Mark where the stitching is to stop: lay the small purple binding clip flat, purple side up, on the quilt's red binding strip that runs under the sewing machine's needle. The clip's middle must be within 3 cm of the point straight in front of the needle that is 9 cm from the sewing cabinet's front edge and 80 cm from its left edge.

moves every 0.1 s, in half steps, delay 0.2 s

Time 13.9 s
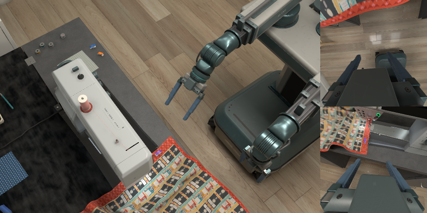C562 R512781395448568449429500571080e563737445 L578800344500600500442500582080e597737362

done
